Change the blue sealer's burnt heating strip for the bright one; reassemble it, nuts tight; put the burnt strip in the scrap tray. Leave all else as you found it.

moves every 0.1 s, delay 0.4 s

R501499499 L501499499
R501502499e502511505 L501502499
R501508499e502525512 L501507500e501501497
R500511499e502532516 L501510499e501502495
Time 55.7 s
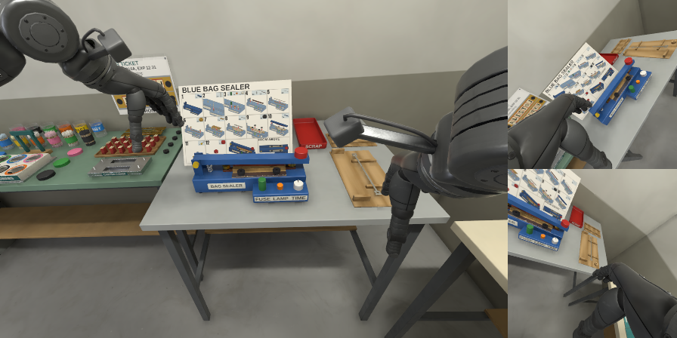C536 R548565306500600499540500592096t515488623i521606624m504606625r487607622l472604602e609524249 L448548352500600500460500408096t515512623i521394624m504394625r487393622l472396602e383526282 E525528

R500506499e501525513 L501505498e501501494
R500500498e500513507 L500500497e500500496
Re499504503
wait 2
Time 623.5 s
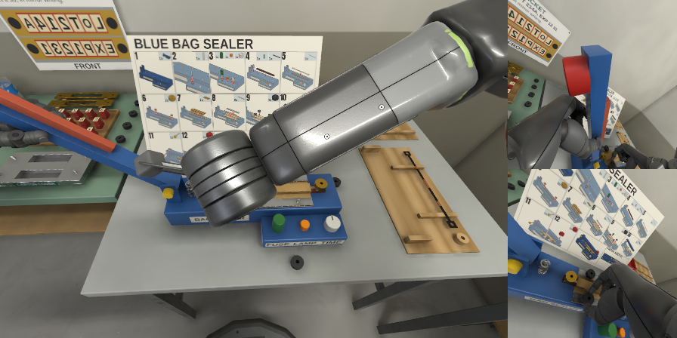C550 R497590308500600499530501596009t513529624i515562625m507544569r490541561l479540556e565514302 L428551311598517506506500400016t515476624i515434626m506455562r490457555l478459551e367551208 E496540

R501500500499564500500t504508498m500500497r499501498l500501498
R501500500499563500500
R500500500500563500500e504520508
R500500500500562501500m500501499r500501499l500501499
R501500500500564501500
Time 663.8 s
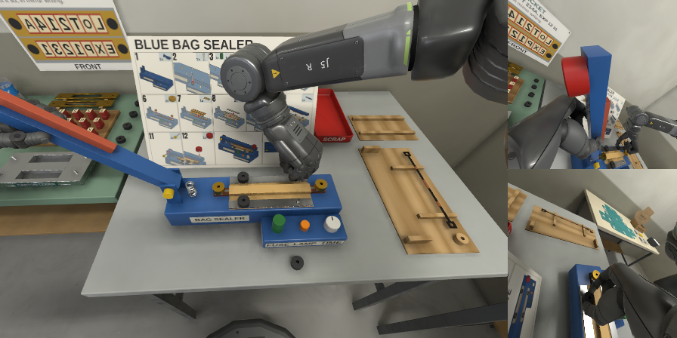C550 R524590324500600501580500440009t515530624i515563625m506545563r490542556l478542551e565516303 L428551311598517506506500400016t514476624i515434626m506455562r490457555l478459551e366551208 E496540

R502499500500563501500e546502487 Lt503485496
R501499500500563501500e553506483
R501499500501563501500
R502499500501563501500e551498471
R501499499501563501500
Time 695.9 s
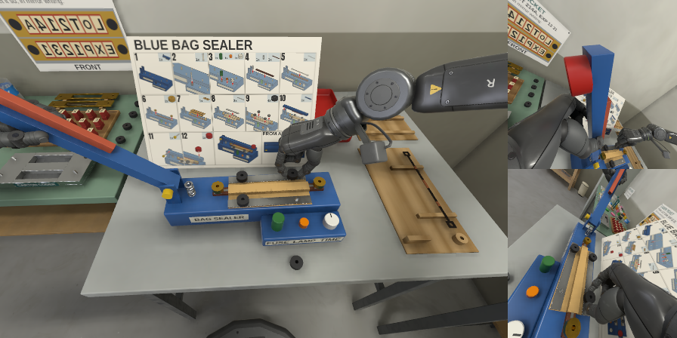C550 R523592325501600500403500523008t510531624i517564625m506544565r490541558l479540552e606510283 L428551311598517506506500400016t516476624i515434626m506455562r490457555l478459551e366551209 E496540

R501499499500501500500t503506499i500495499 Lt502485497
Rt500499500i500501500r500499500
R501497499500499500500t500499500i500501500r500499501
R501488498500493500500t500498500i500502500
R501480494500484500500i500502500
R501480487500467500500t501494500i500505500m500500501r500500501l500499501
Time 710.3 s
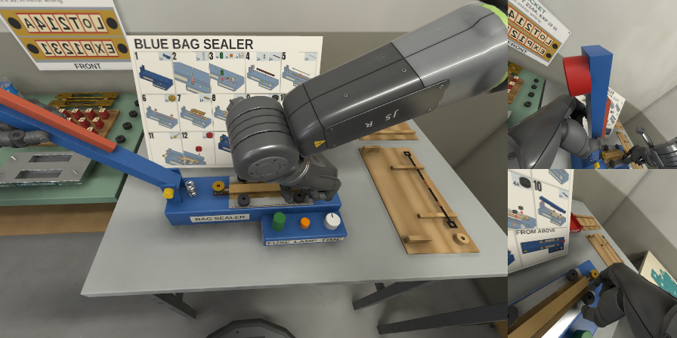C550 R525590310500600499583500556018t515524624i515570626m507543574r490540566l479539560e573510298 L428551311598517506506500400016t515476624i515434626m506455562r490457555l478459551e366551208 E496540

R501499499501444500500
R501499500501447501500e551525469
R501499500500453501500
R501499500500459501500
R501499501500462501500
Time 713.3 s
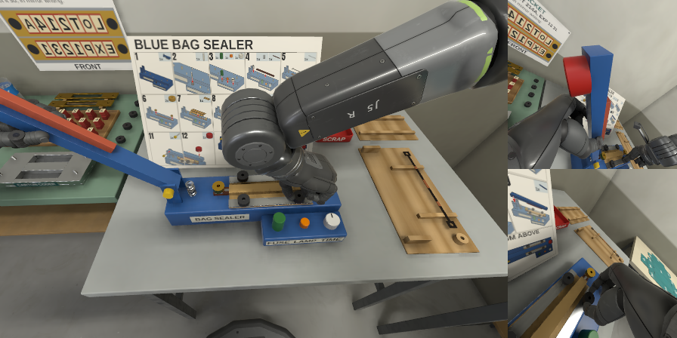C550 R525590310500600500599500517009t515529624i515563625m507544565r490541557l478541552e570509299 L428551311598517506506500400016t515476624i515434626m506455562r490457555l478459551e366551208 E496540

R501499499500563501500
R501499500500562501500
R501499500500563501500
R500499500500562501500e544505487
R500499500500563501500e551510483
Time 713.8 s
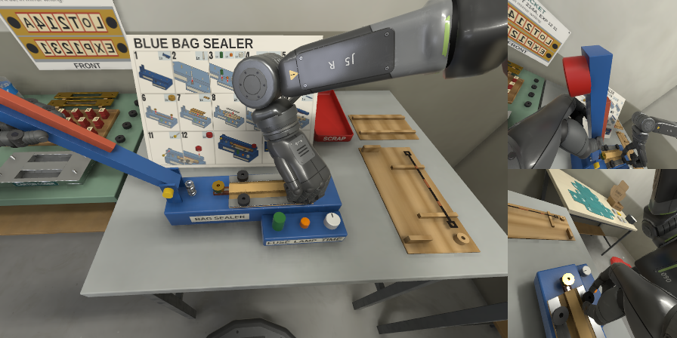C550 R525590310500600500549500413009t516530624i515564625m507544563r490542556l478542551e573514300 L428551311598517506506500400016t514476624i515434626m506455562r490457555l478459551e366551208 E496540

R501499500500563501500e555511477
R501499500500562501500e552507471
R501499500501563500500t500509498r500501500e546503467
R501499500501562500500
R500499499501563501500
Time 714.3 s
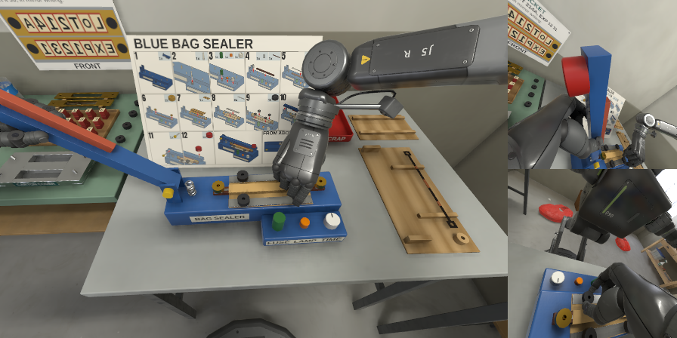C550 R525590310501600500442500418009t517530624i515564625m507544563r490542556l478542551e597517293 L428551311598517506506500400016t514476624i515434626m506455562r490457555l478459551e366551208 E496540

R501498499500549502500
R501498499500524502500
hold
hold
hold
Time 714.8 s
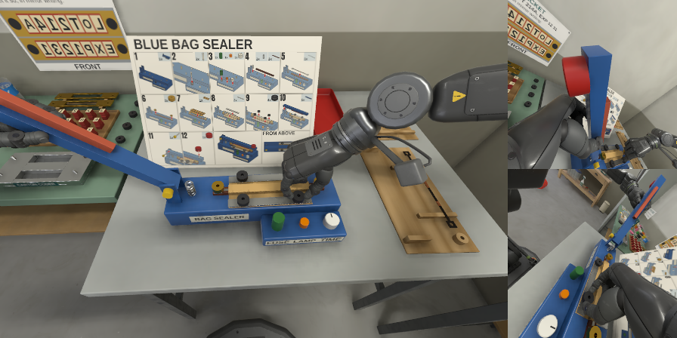C550 R524590310500600500401500510009t516530624i515563625m507544563r490543556l478542551e610508277 L428551311598517506506500400016t514476624i515434626m506455562r490457555l478459551e366551209 E496540

Rt501505499i501495499
R501498500t499500500i500499500 Lt503485497
Rt500499500i500501500
Rt500498500i500501500
Rt500498500i500502500
Rt500497500i500503500
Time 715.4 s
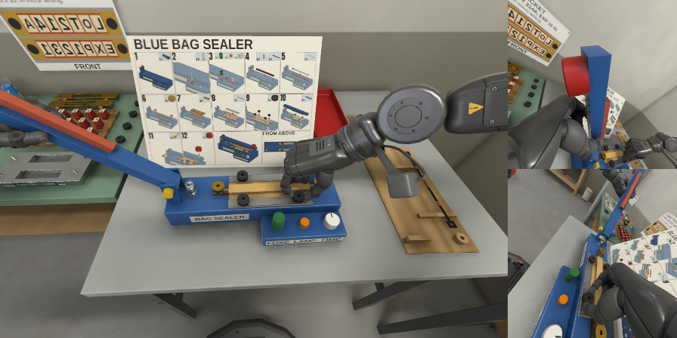C550 R525590310500600499401500516010t515529624i515564626m507544563r490543556l478542551e609506275 L428551311598517506506500400016t514476624i515434626m506455562r490457555l478459551e366551208 E496540

Rt500497500i500504500m500500502r500499501l500499501
Ri500504500m500499506r500500503l500500503
Rm500498507r500499504l500499504
Rm499499507r500497505l501497504
R500499499500490500500m499500505r500498506l501498504e508517507
R501500499500473499500m500500502l501499504
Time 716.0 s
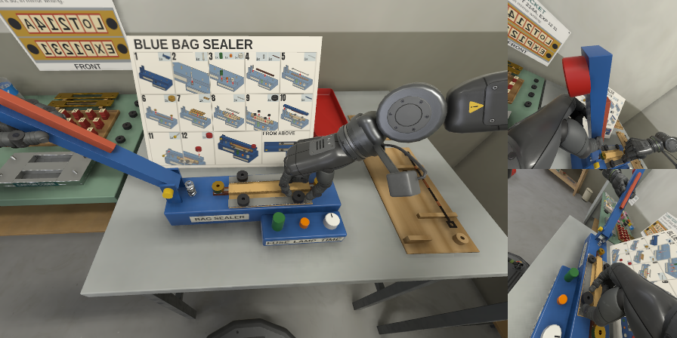C550 R524590310500600500401500516016t515525624i515568626m507544564r490542557l478541552e609506275 L428551311598517506506500400016t515476624i515434626m506455562r490457555l478459551e366551208 E496540

R502500500500460499500m500501502r500501503
R502499500500450500500r500500502
R500499499500442501500
R500500499500439501500m500500501l500500501
R501500499500438500500
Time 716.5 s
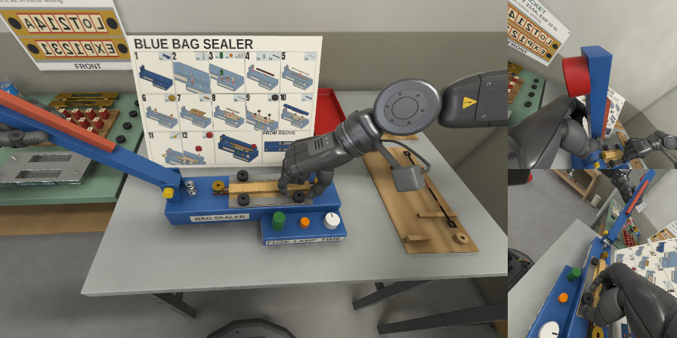C550 R525590310501600500400501492017t515524624i515570626m506543572r490540564l479539558e611516281 L428551311598517506506500400016t515476624i515434626m506455562r490457555l478459551e366551208 E496540

R501499499500438500500e453503530
R501499499500437500500e451497524
R501499499501437499500e453493518
R501500499501437499500
R501499499501437499500e464492508
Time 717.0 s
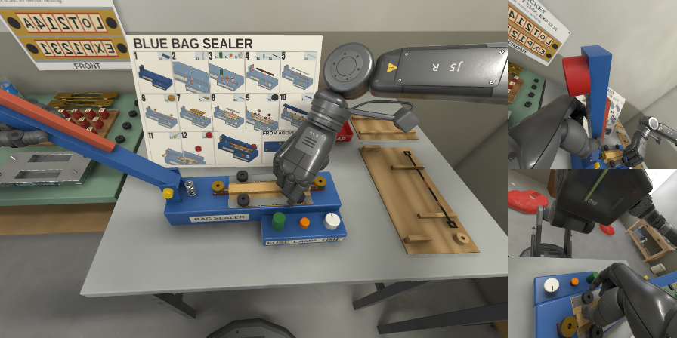C550 R524590310500600500448500415018t515524624i515570626m506543574r490540566l478539560e599525295 L428551311598517506506500400016t515476624i515434626m506455562r490457555l478459551e366551208 E496540

R502500499501438499500e466479500
R502499499501437500500e467466492
R501498499501438500500e478468489
R501498499501438500500e488470486
R502499499500438500500e498478487
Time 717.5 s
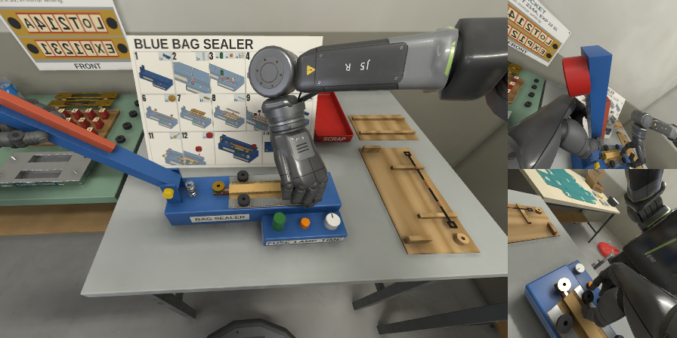C550 R524590310499600499564500423018t515524624i515570626m506543574r490540566l478539560e574521303 L428551311598517506506500400016t515476624i515434626m506455562r490457555l478459551e366551208 E496540

R502499499500438499500
R501499499500439500500
R501499499500438501500
R501499499500438501500
R501499499501437500500
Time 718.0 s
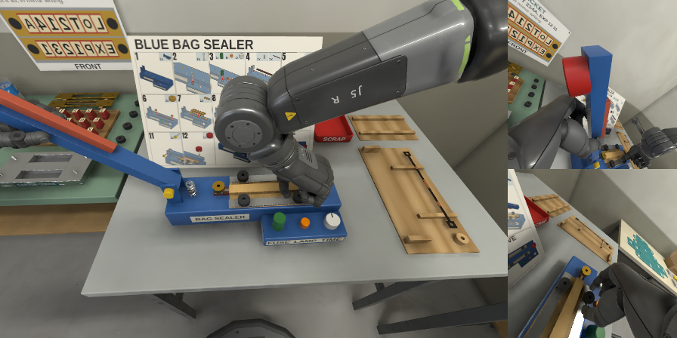C550 R525590310500600499597500524018t515524624i515570626m506543574r490540566l478539560e571508298 L428551311598517506506500400016t515476624i515434626m506455562r490457555l478459551e367551208 E496540

R500499499501438500500
R501499499501441501500e561521472
R501498499501445501500
R501498499501451501500
R501499500500456501500
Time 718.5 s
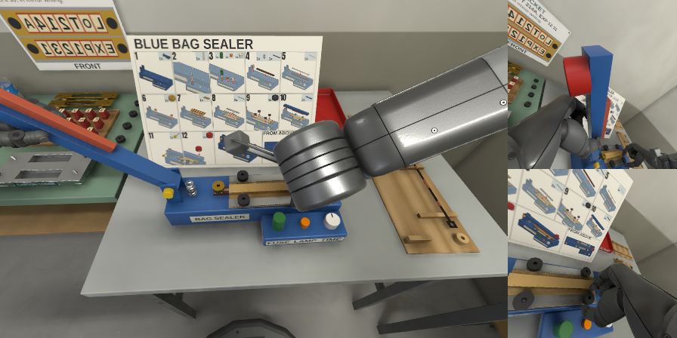C550 R525590310500600499521501598018t515524624i515570626m506543574r490540566l478539560e596513291 L428551311598517506506500400016t515476624i515434626m506455562r490457555l478459551e366551208 E496540

R502500501500459500500
R501499501500465501500
R501499501500481501500
R501499501500493501500e502498497
hold
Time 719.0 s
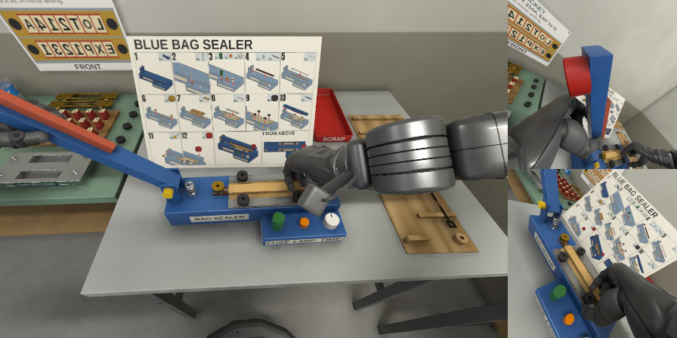C550 R524590310500600500435501576018t515524624i515570626m506543574r490540566l478539560e617523279 L428551311598517506506500400016t515476624i515434626m506455562r490457555l478459551e366551208 E496540

hold
hold
R501500499500501500500t500504500i500495500
Rt500505500i500494500
R501500499t500505500i500494500
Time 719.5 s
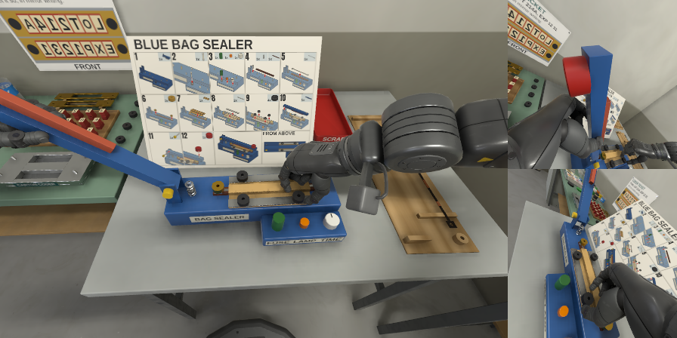C550 R524590310500600500418500558018t515524624i515570626m506543574r490540566l478539560e619524277 L428551311598517506506500400016t515476624i515434626m506455562r490457555l478459551e366551208 E496540

R501500499500502500500t500499500i500494500
R501500499500515499500t500504499i500496499l501500499e499510507
R501500499500529499500t500509498i501492497m500500497r500500497l501500498e495517515
R502500500500538500500t501512497i502489496l501500497e488516521
R502499500500543500500m500500497r500500497
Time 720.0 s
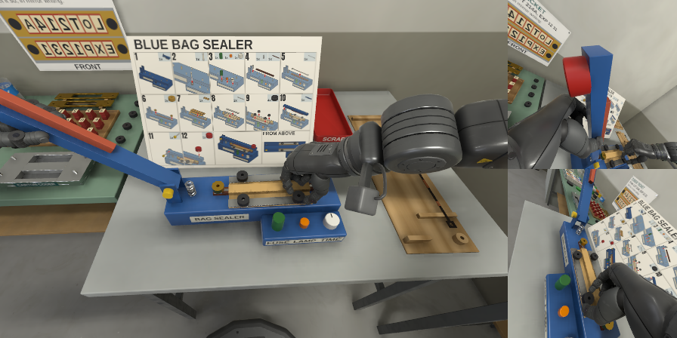C550 R524590310500600500419500559012t515527625i515564626m506543574r490540566l478539560e619524277 L428551311598517506506500400016t515476624i515434626m506455562r490457555l478459551e366551208 E496540

R501499499500548500500t502509498i501491498m500500497r500500497l501500497
R500499499500553500500t501505499i500494499m500500497r500500497
R501499499500558500500t502504499m500500497r500500497l500500498
R501499499500562500500t502506499m500500497l500501498
R501500500500563499500t503507499i501492498m500500497r500501498
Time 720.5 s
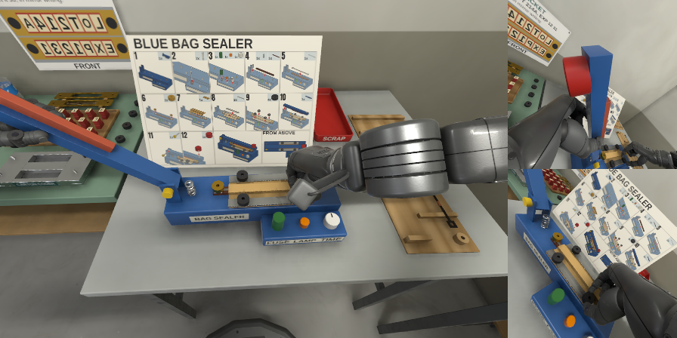C550 R524590310500600499474501597009t514529624i516563625m506543571r490540562l479539556e609526288 L428551311598517506506500400016t515476624i515434626m506455562r490457555l478459551e366551208 E496540

R501500499499563499500t503508498i501491497m500500497r500501498l500501498
R501500499499563500500t503510498i501490497m500500497r500501498
R501500499499563500500t503510497i502489496m500501498r500501498l500501498
R501500499499563500500m500501498
R501500499499563500500r500501499l500501499e490505504
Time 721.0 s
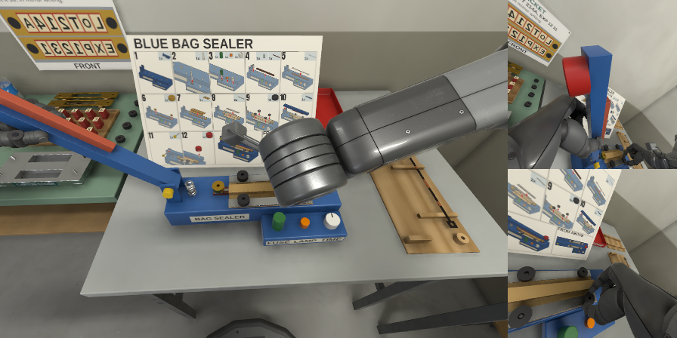C550 R525590310500600500573500568009t514529624i515563626m507544566r490541559l479540553e581522303 L428551311598517506506500400016t515476624i515434626m506455562r490457555l478459551e366551208 E496540

R501499499499563500500i501489497
R501499499499563500500
R501500499499564501500i501488497r499501499
R501499499500563501500t502505499i501491498e524503495
R501499499500562500500t501504499i500493498m500500501
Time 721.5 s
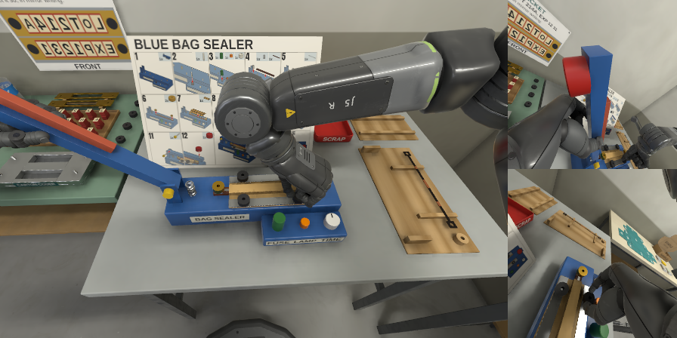C550 R525591310500600500594500465009t515530624i516564625m507545563r490542557l478541551e573526306 L428551312598517506506500400016t515476624i515434626m506455562r490457555l478459551e366551208 E496540

R500499500500563500500t501503499m500500502r500500501l501500501
R500499500500563501500t501505499i501493498e542498482
R501499500500562501500i501491498
R501499500500562500500t500506499i501490497m500500499
R501499500500563500500t501508498i502489497r500501499l500500499
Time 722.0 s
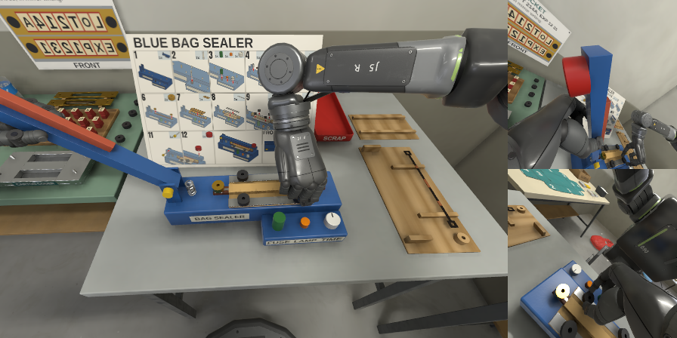C550 R525590310501600500519499402009t516530624i515564625m507545563r490543556l478541551e582527304 L428551311598517506506500400016t515476624i515434626m506455562r490457555l478459551e366551208 E496540

R501499500501562500500t501509498i502488497
R501499500501560501500e533481462
R501499499501554501500t500509498m500501499r500500499
R501499499501549501500
R500498499500532501500
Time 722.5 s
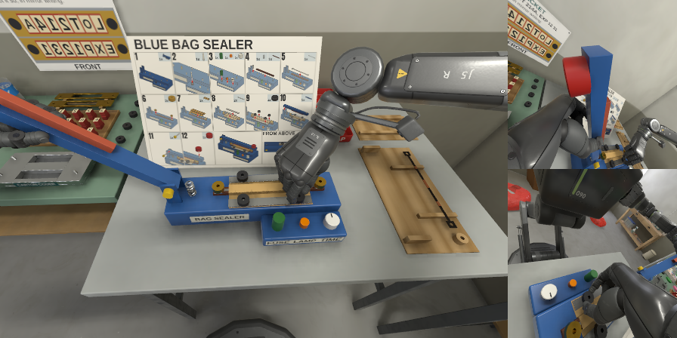C550 R524590310501600499413501450009t516530624i516564625m507544563r490543557l478542551e609525289 L428551311598517506506500400016t515476624i515434626m506455562r490457555l478459551e366551208 E496540

R500498499500513501500t501506499i501492498
Rt501505499i500494498
Rt502504499i500496499m500499502r500500501l500500501
Rt501504499i500497499m500500502
Rt500502500i500499500m500500501
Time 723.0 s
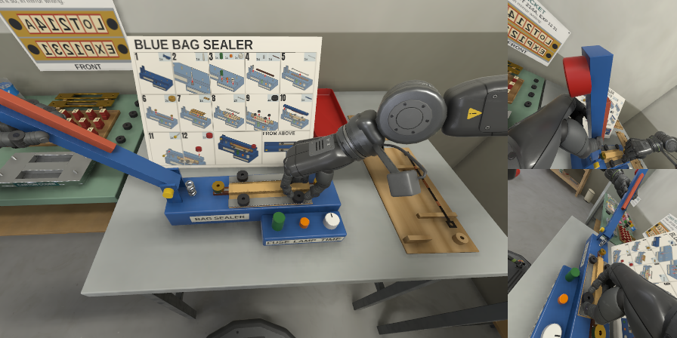C550 R524590310500600499401500516010t515529624i516562625m507545562r490543556l478541551e614513277 L428551311598517506506500400016t515476624i515434626m506455562r490457555l478459551e366551209 E496540

Rt499500500i501500500m500501499r500500499l500500499
Rt500499500i500501500
R501499500500501500500t500498500i500502500
Rt500497500i500502500
Rt500495500i500505500m500499501r500500501l501500501
Rt500497500m500499505r500500503l500500501
Rm500498507r500499503l501498505
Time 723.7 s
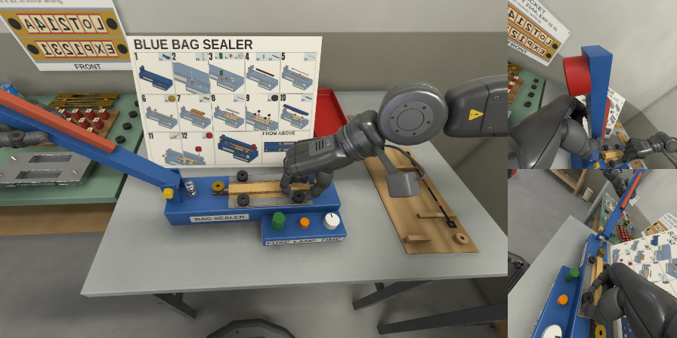C550 R524590310500600500401500516013t515527625i516564626m507546563r490543556l478541551e613513277 L428551311598517506506500400016t515476624i515434626m506455562r490457555l478459551e366551208 E496540

Rm500498508r500498507l500499504
R501499499500497500500m499500506r500499504l501498506
R501500499500482500500m499499503r500500504
R502500500500464500500m500500502r500500502
R502500500500451500500m500500502r500500502l500500502
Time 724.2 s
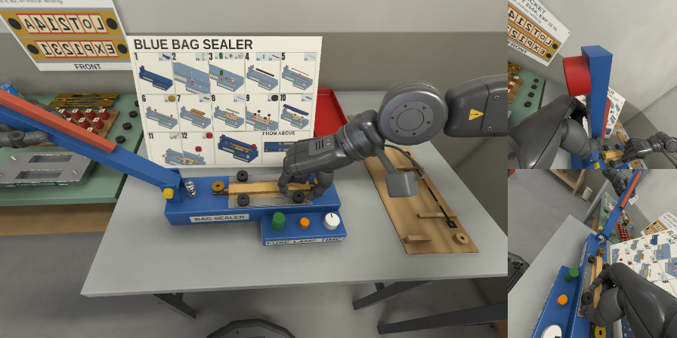C550 R524590310500600500401500517018t515523625i516569626m507544568r490542559l478540554e613513277 L428551311598517506506500400016t515476624i515434626m506455562r490457555l478459551e366551208 E496540

R501499500500443500500
R500499499500439500500r500499501
R500499499500437500500r500499501e459507535
R501500499500438500500
R501499499500437500500
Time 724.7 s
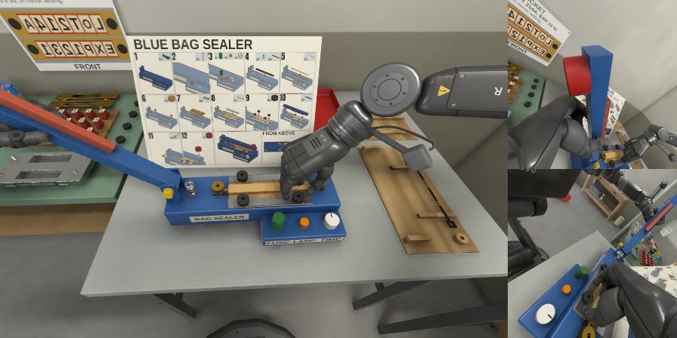C550 R524590310501600500411500454018t515523625i516569626m506543574r490541565l478539559e610525288 L428551311598517506506500400016t515476624i515434626m506455562r490457555l478459551e366551208 E496540

R501500499500437500500
R501500499501438500500e458498516
R501499499501437499500e459485509
R501499499501437499500e459468500
R502500499501438499500e465462493
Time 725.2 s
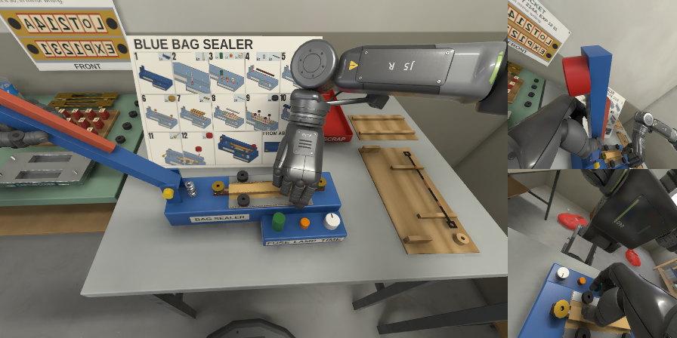C550 R524590310499600499504499400018t515523625i516570626m506543574r490540566l478539560e588529302 L428551311598517506506500400016t515476624i515434626m506455562r490457555l478459551e366551208 E496540

R502498499501437500500e473460487
R502499499500438500500e485473489
R501499500500438500500 Lt503485496
R501499499500439500500
R501499499501438500500e521492492
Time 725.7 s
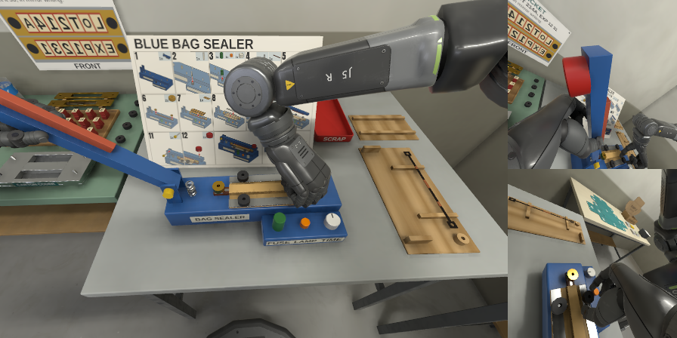C550 R525590310500600500587500451018t515523625i516570626m506543574r490540566l478539560e572518303 L428551311598517506506500400016t515476624i515434626m506455562r490457555l478459551e367550208 E496540

R501499499501438501500
R501499499500438500500
R501499499500438500500
R500498499500438501500
R501499499501440501500i499501500
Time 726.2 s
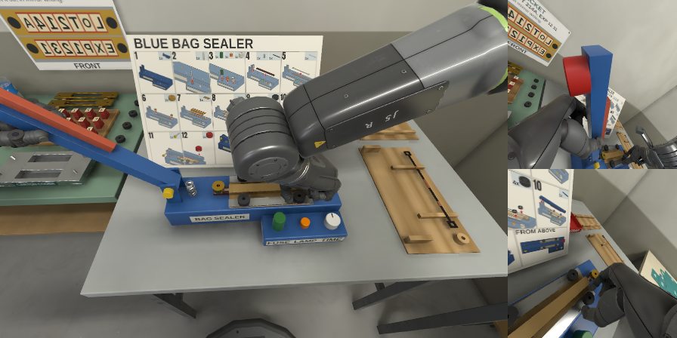C550 R525590310500600500582500557018t515523625i516570626m506543574r490540566l478539560e573510299 L428551311598517506506500400016t515476624i515434626m506455562r490457555l478459551e366551208 E496540

R501499499501444501500
R501499499501448500500e550523470
R501499500500454500500
R501499501500459501500
R501499501500462501500
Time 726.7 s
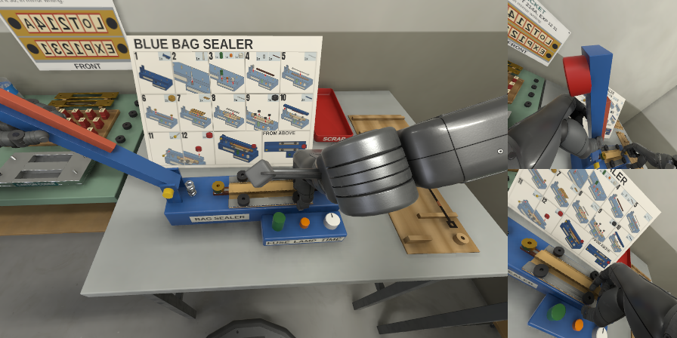C550 R524590310500600499477501597018t515523625i515570626m506543574r490540566l478539560e607520287 L428551311598517506506500400016t515476624i515434626m506455562r490457555l478459551e366551208 E496540

R502499501501474501500e509506491
R501499501500488501500
R501499499
hold
hold
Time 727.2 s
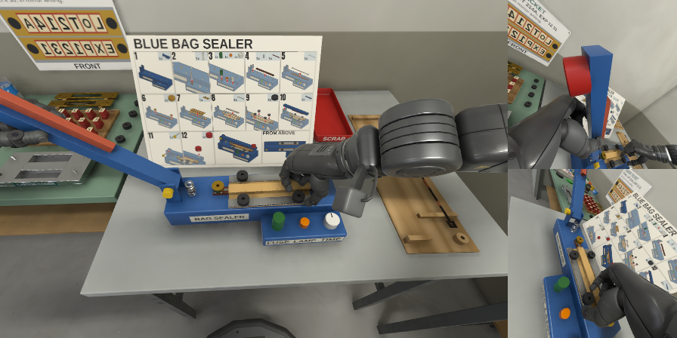C550 R524590310500600500421500562018t515523625i515570626m506543574r490540566l478539560e619526279 L428551311598517506506500400016t515476624i515434626m506455562r490457555l478459551e366551208 E496540

hold
Rt500505500i500495500
R501500499500501500500t500506500i500494500
Rt500506500i500494500
R501500499500502500500t500505500i501494500
R501500499500515500500t500504499i500496499m500500499e497500504
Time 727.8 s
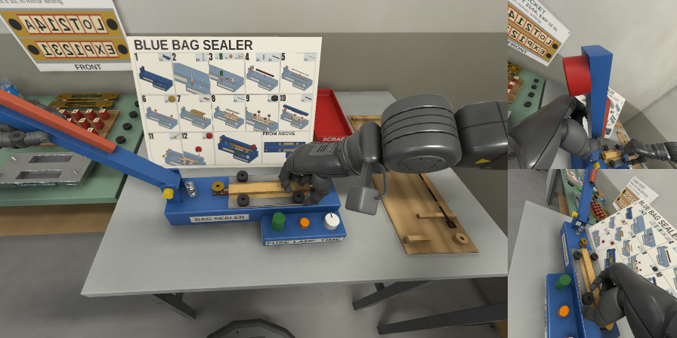C550 R524590310500600499418500558018t515523625i515570626m506543574r490540566l478539560e620527278 L428551312598517506506500400016t515476624i515434626m506455562r490457555l478459551e366551208 E496540

R501500499500530500500t501508497i501492497m500500497r500500498l501500498
R500500499500539500500t501511496i501489496r500500497
R500499500500545500500t502510497m500500497l501500497
R501499500500549500500t502508498i501491497m500500497r500500497l501500497e457479529
R501499500500554500500t503510498i502490497m500500497r500500497
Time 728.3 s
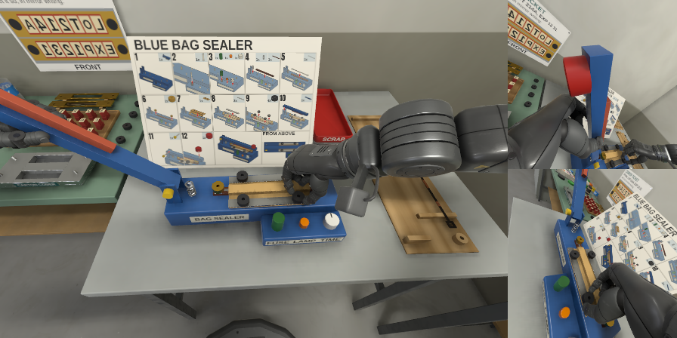C550 R524591310500600499428501569010t515529625i515564626m506543574r490540566l478539560e619527278 L428551312598517506506500400016t515476624i515434626m506455562r490457555l478459551e366551208 E496540

R501499500500559500500m500500497r500500497l500500498e436475530
R501499499500562500500m500500497r500500497l500500498
R501499499500563499500m500500497l500500498
R501499499499563499500m500500497r500501497l500501498e446491514
R501500499499563500500e452482503
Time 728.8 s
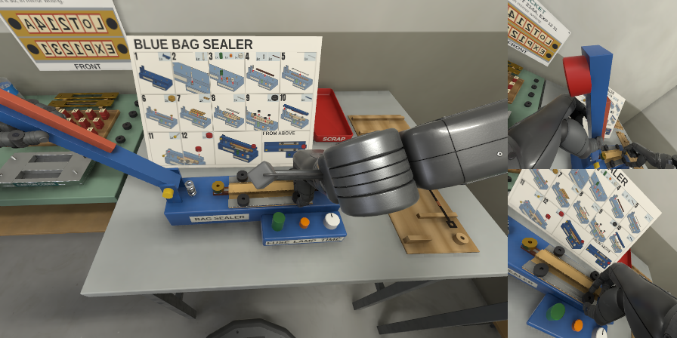C550 R525590310500600499506501600009t514529624i516563625m506544569r490540561l480539555e602519291 L428551311598517506506500400016t515476624i515434626m506455562r490457555l478459551e366551208 E496540

R501499499500562500500m500501497l500501499e463486500
R500499499500563500500
R500499500499563501500r499501499l500501499e489507506
R501499500499563501500
R501499499500562501500
